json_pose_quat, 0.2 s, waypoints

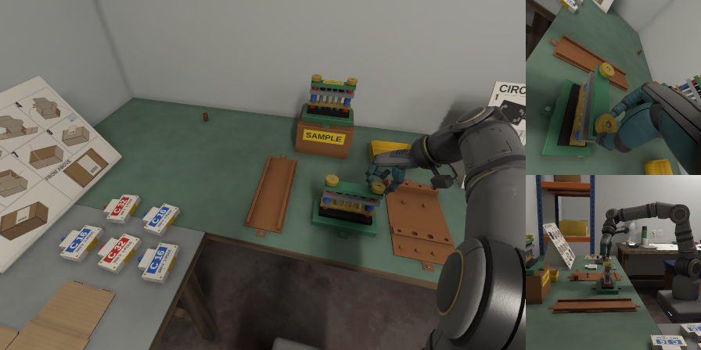R 469 12 932, -1 -1 -100, 50 87 -1, 13, tips 12 21 104, 13 56 105, 6 37 59. Base. Camera 20 178 1345, 71 17 -69, 23 -97 0
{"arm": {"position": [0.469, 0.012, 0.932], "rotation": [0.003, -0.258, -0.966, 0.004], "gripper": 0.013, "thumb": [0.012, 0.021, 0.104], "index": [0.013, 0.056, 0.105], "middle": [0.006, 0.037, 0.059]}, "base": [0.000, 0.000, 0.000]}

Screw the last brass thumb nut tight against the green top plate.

{"arm": {"position": [0.469, 0.011, 0.932], "rotation": [0.003, -0.522, -0.853, 0.003], "gripper": 0.000, "thumb": [0.015, 0.036, 0.101], "index": [0.015, 0.040, 0.100], "middle": [0.006, 0.037, 0.057]}}
